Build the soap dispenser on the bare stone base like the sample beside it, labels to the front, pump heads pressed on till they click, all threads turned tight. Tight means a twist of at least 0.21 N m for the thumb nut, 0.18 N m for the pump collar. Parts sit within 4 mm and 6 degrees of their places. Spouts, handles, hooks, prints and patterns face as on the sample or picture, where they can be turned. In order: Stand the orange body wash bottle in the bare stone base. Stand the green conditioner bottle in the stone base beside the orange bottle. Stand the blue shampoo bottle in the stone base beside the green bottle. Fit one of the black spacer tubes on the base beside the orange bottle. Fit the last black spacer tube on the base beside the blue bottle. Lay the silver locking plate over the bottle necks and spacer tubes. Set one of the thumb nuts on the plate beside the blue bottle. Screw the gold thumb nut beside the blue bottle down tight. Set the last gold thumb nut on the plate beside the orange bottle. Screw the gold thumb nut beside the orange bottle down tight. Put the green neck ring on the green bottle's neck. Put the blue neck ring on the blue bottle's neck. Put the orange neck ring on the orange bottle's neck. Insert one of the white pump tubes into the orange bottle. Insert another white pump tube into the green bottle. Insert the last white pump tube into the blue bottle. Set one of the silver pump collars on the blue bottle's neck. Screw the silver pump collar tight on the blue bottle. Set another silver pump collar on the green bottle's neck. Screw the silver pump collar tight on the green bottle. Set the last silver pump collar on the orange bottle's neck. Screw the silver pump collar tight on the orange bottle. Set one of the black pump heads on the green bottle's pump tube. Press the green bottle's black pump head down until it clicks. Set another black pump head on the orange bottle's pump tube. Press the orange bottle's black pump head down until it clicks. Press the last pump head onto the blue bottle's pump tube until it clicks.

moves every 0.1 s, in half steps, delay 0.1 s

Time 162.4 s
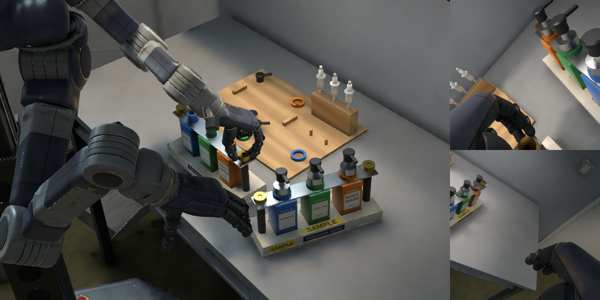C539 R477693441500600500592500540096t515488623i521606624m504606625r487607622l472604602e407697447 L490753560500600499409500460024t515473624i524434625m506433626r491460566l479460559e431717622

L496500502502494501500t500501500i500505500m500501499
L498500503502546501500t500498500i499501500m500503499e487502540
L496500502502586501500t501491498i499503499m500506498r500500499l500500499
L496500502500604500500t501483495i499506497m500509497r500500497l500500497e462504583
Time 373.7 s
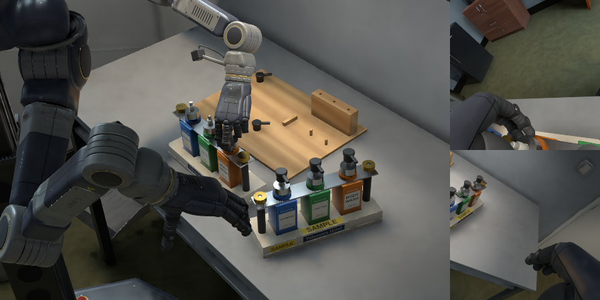C539 R477693441500600500592500540096t515488623i521606624m504606625r487607622l472604602e407698447 L481751571499600501534500594023t522472624i523435625m506432625r490458556l478458551e444690651

L508498496498588499500t497504500i500496500m499500499
L503498495500552500500t497505500i500495500m499498499r500501500
Lt497504500i500496500m500497500
Lt497504500i500494500m500496500r500501501
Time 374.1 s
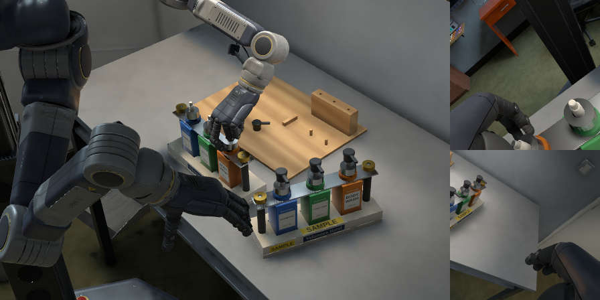C539 R478694441500600500592500540096t515488623i521606624m504606625r487607622l472604602e407697447 L482751570499600500582501558031t522477624i523431625m505431624r490459557l478459552e455685637

Lt495504500m501497500r500501502l500500503
Lm501498500r500501506
Lt496501500r500500504l501501503
L498500503m501499501r500500503l501502504
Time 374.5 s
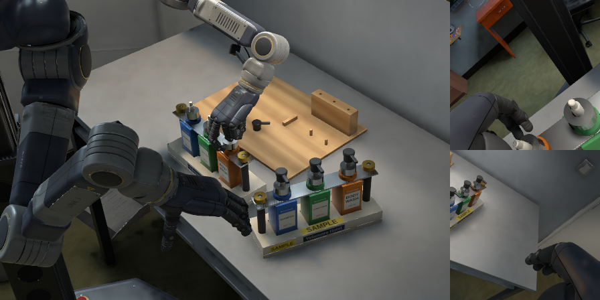C539 R477693441500600500592500540096t515488623i521606624m504606625r487607622l472604602e406697447 L482750571500600500582500558039t518480624i523426625m506427625r490460560l478459554e455685637

L497500505r500500502l501501504
L497500505r500500502l501501503
L498500503r500500502
Lr500500502l500500501
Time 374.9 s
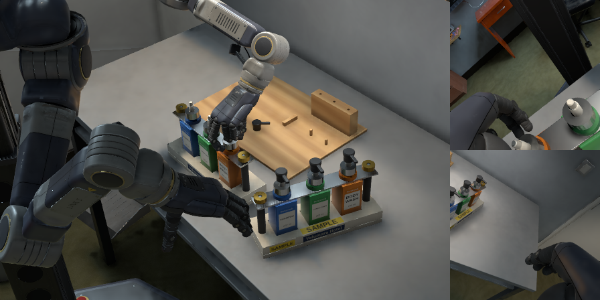C539 R477693441500600500592500540096t515488623i521606624m504606625r487607622l472604602e407697447 L482751571500600500582500558040t515481624i523426625m506426625r490460564l479461558e455685637

hold
L499500502500476500500
L499500502501438498500e465516554
L498498503501414498500
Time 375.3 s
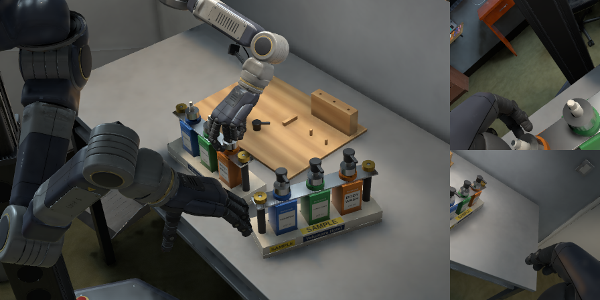C539 R477693441500600500592500540096t515488623i521606624m504606625r487607622l472604602e406697447 L482751571499600500577500563040t515481624i523426625m506426625r490460565l479461559e454686639

L498498503498410499500e439522570
L496498502498410499500
L497500501500408500500t500499500m500501500
L498498499500432500500t500495500i500504500m500505500e460508536
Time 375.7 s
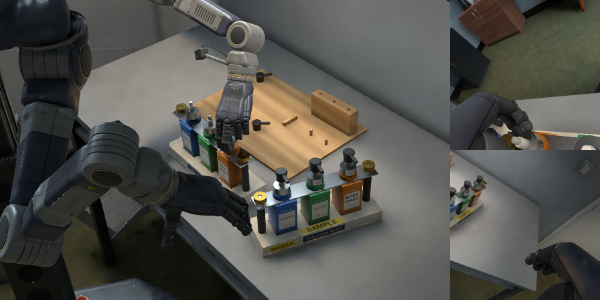C539 R477693442500600500592500540096t515488623i521606624m504606625r487607622l472604602e406697447 L482751571500600501513499599040t515481624i523425625m507426625r490460565l479461559e438691656

L498498499497468501500m500505500
Lt500496500i500504500m500506500
L497500501500500500500t499496500i500504500m500506499
L498498503500510500500t500501500i500504500m500500499
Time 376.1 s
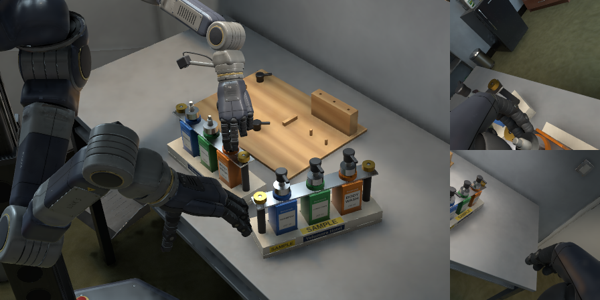C539 R477693441500600500592500540096t515488623i521606624m504606625r487607622l472604602e407698447 L482751571500600500489500599031t515477624i523429625m507431626r490460565l479461559e436692658

L498498503500522500500i500501501
L496500502500528500500t501490498i500503499m500506498l500500499
L497500501500528500500t501483496i499507498m499510498r500500497l501500497
L499500502500528500500t500489498i499504499m500507499
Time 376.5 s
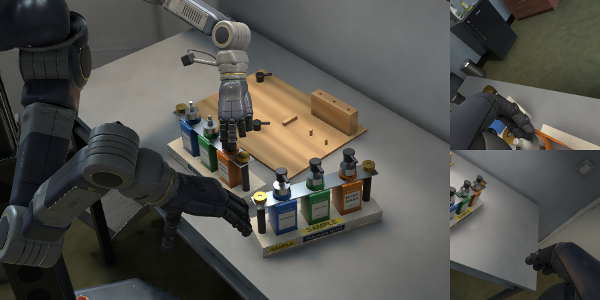C539 R477693441500600500592500540096t515488623i521606624m504606625r487607622l472604602e407698447 L482751571500600500503500600030t516476624i524431626m507431625r490460565l479461559e438691656

L498498503500528500500t500487497i499505499m500507498r500500497l501499497
L496498502500528500500t499485496i500507498m500508497r500500497l500500498e523488484
L496498502500528500500t498483496i500509498m500509497r500500497l500500498
L496498502500530500500t497481494i499510497m500510496r500500497l500500498
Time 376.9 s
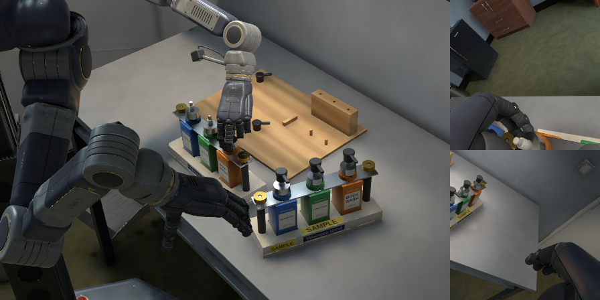C539 R478693441500600500592500540096t515488623i521606624m504606625r487607622l472604602e407698447 L483751571500600500526500596027t519474624i524431625m506433625r490460561l479460555e443690652

L496498502500530500500t496479493i499511497m500511496r500500497l500499498
L493500503500530500500t495478493i499512497r500499498l500499498
L493500503500530500500r500499498l500499498
L493498503502522501500t496479493
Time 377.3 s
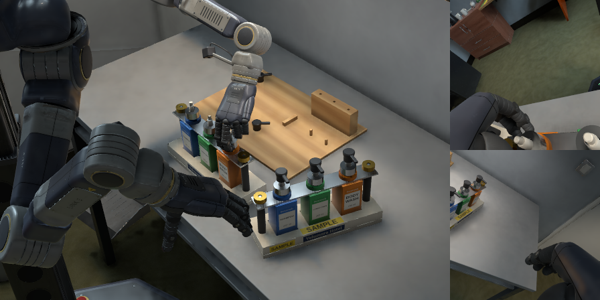C539 R478693441500600500592500540096t515488623i521606624m504606625r487607622l472604602e407698447 L483751571500600499546500589026t518473624i524430625m505434625r491460558l479460553e447689648

hold
Lt495479493r499499499l500499499
hold
hold
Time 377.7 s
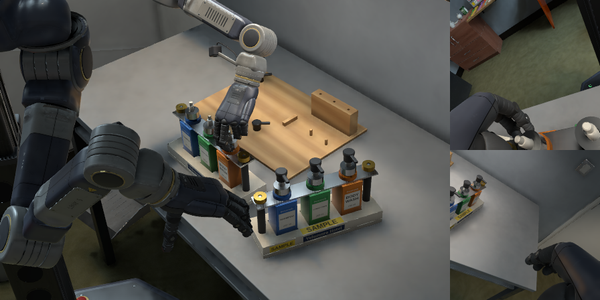C539 R478693441500600500592500540096t515488623i521606624m504606625r487607622l472604602e406698447 L483751571500600500552500586026t518473624i524430625m505435625r490459556l478458551e448688647

Lt497490498i499506499m501504499
Lt501500500i500499500m500499500r501501500l500501500
Lt500502500i500498500m500498500
Lt500502500i500497500m500498500
Lt501503500i500496500m500497500
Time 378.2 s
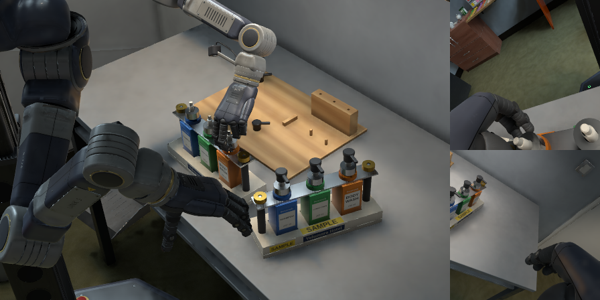C539 R477693441500600500592500540096t515488623i521606624m504606625r487607622l472604602e406698447 L482751571500600500552500585031t518476624i524428625m505431625r491460556l478459551e448688647

Lt500505500i500496500m500494500r499500503l501500501
L498486503t498504500i500498500m501493500r499501504l501501505
L498462503t497500500i500501500m502499500r499500507e506478509
L498442513500492500500t498496500m501503500r500500507l500501507e500470524
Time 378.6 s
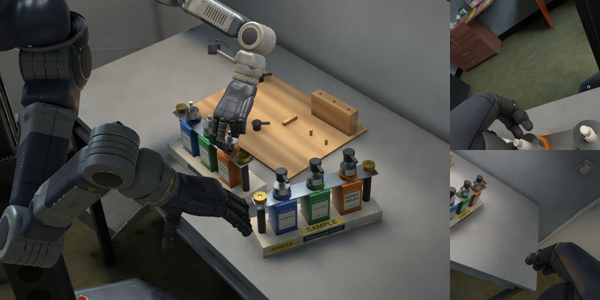C539 R477693441500600500592500540096t515488623i521606624m504606625r487607622l472604602e407698447 L482748571500600500553500585040t517480624i524425625m505425625r490461560l479460554e448688647

L497430532500482500500t500488498i499505499m500507498r500499503l500501503e485472543
L495446550500472500500t500496499i499503499m500502499r500499502l500501503e464486555
L495480563500464500500t499503500i500501500m500499500r500500501e447500558
L496512568500458500500t499506501e435514555
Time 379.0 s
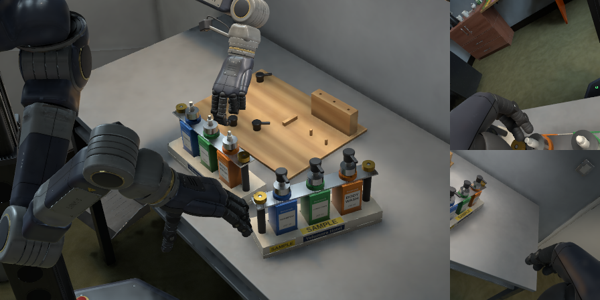C539 R477693441500600500592500540096t515488623i521606624m504606625r487607622l472604602e407698447 L482737579500600500538500592028t516473623i523429625m506430624r490460565l478461559e445682656

L496528568500458500500e430520549
L496534568500458500500e430520541
L496534568500458500500e427520535
L496534568500458500500e426520529
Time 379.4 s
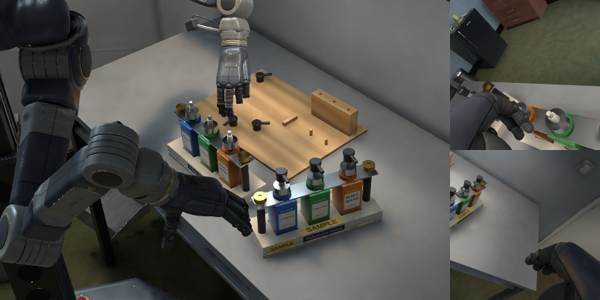C539 R477693441500600500592500540096t515488623i521606624m504606625r487607622l472604602e407697447 L482744596500600500502500600034t515478624i524428625m506428625r490460566l478461560e425687669

L497534568500460500500e430518524
L495534570500460500500e431516518
L498534569501458498500e432516514
L498534569501458498500e435516509
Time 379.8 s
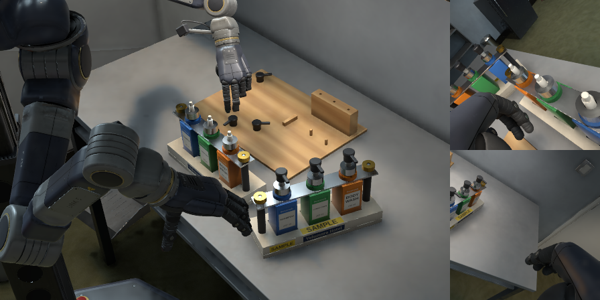C539 R477693441500600500592500540096t515488623i521606624m504606625r487607622l472604602e407697447 L481750609499600500475500597034t515478624i524428625m506428625r490460566l478461560e413690672

L496534568500458500500e439516504
L496536568500458500500e444514500
L495538567500460500500
L495548563500464500500
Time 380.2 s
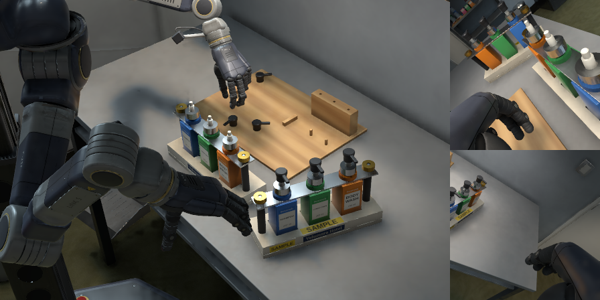C539 R477693441500600500592500540096t515488623i521606624m504606625r487607622l472604602e407698447 L481760626500600500442500581034t515478624i524428625m506428625r490460566l478461560e396695673

L498566552500468500500
L498566535503478499500
L499554516503490499500
L499532504e503508492
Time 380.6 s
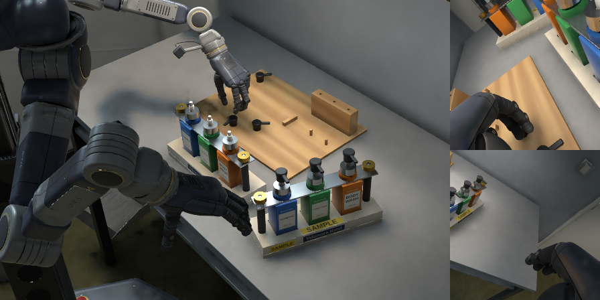C539 R477693442500600500592500540096t515488623i521606624m504606625r487607622l472604602e407698447 L481773634500600500429500570034t515478624i524428625m506428625r490460566l478461560e392701668

L498512499
L497500501
hold
hold
hold
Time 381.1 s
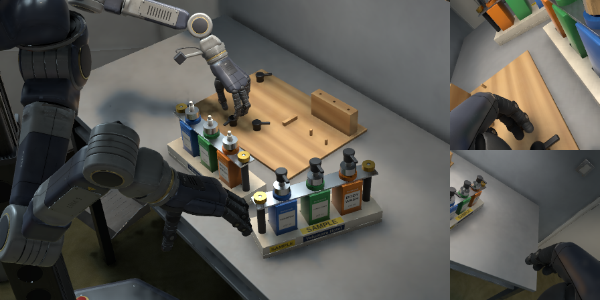C539 R477693441500600500592500540096t515488623i521606624m504606625r487607622l472604602e407697447 L481775634500600500429500570034t515478624i524428625m506428625r490460566l478461560e392701668

hold
L500498500
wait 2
L497500501500498500500
L498504499498490499500
L500512500498484499500
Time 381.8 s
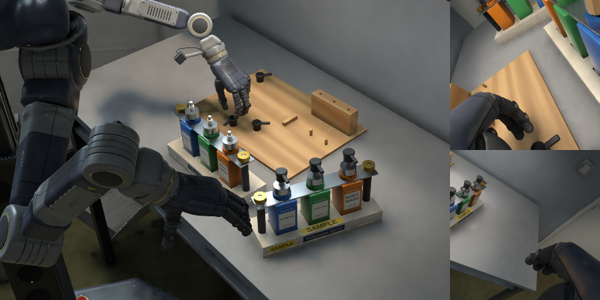C539 R477693441500600500592500540096t515488623i521606624m504606625r487607622l472604602e407697447 L481775634500600500427500568034t515478624i524428625m506428625r490460566l478461560e392701668

L500524500500488500500
L498534499
L497530501
L497520501t500496500i500504500m500503500
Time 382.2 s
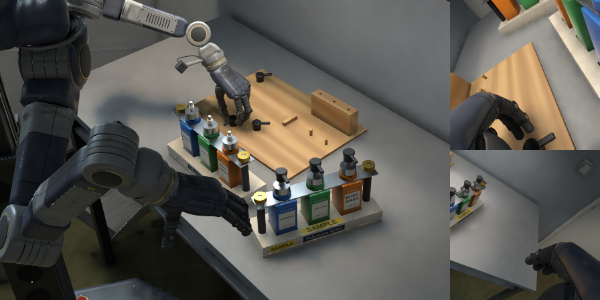C539 R477693441500600500592500540096t515488623i521606624m504606625r487607622l472604602e407697447 L481781634500600500423500564034t515478624i524428625m506428625r490460566l478461560e391704666

L499510502t500495500m500504500
L499502502500498500500t500495500i500504500m500504500
Lt500496500i500504500m500504500
L498500499500502500500t500496500i500504500m500504500
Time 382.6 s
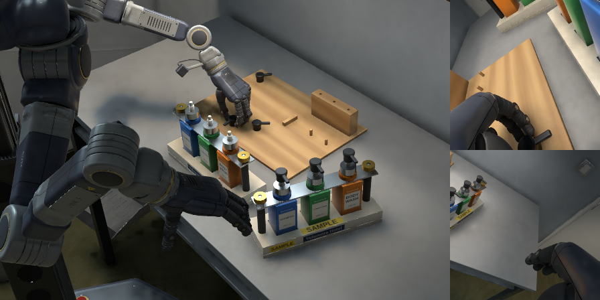C539 R477693441500600500592500540096t515488623i521606624m504606625r487607622l472604602e407697447 L481783634500600500423500563024t515472624i524433625m506433625r490460566l478461560e392705665

L498500499i500505500m500504500
Lt500497500i500505500m500504500
Lt500501500i500502500m500504500
Li500499500m500504500
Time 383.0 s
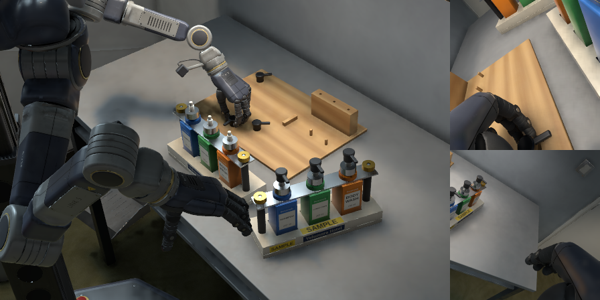C539 R477693441500600500592500540096t515488623i521606624m504606625r487607622l472604602e407697447 L481783634500600500423500564018t515471625i524437626m506437625r490460566l478461560e392705665

L497496501t500496499i499502499m500500499
L497476501t501488497i499506498m500502498r500499498l501499498
L497452498i499506499m500502499r500500497e495476521
L495428489t501489497i499506499m500504499r500500497l501500497e492466529
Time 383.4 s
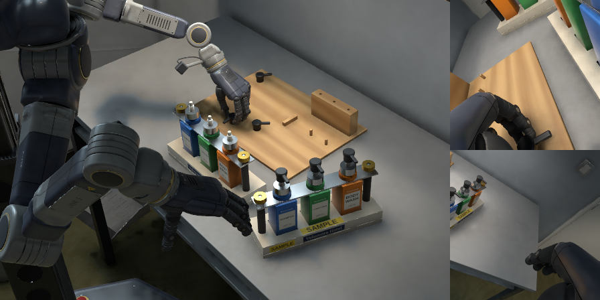C539 R477693441500600500592500540096t515488623i521606624m504606625r487607622l472604602e407697447 L481779634500600500423500564016t515469624i524437625m506438624r490460565l479461559e391704665

L493412478500502500500t501489497i499507498m500505498r500500497l501500497e493466527
L490412462500504500500r500500497e497470522
L486418446500506500500t501487497i499508498m500506498r500500497l500500498e504474519
L482430431500508500500t502486496m500506498r500500497l500500498
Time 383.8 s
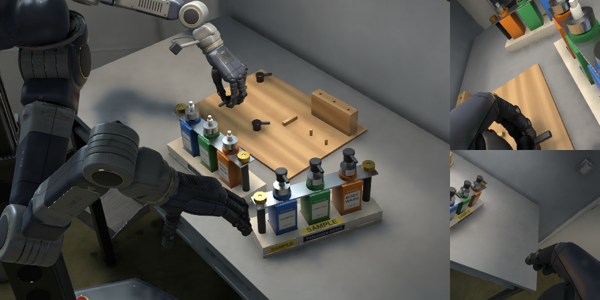C539 R477693442500600500592500540096t515488623i521606624m504606625r487607622l472604602e407697447 L480761627500600500425500566016t515469624i524438625m506438624r490460561l479461555e390697671

L480440423500508500500t502485496i499508498l500500498
L481444419500508500500t502484495i498509497m500507497r500499497l500499498
L479446418497508501500l500499498
L479448418497508501500
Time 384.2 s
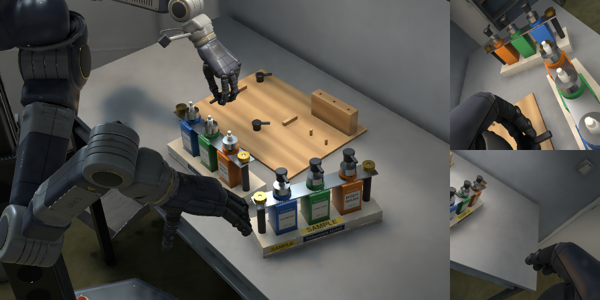C539 R477693441500600500592500540096t515488623i521606624m504606625r487607622l472604602e407697447 L476747610500600500429500570015t515468624i524438626m506438625r490459558l479460553e393695673

L479448418500510500500r499499499l500499499
L479450418500510500500
L480456423500508500500
L485486448r500498499l500499499e538506487
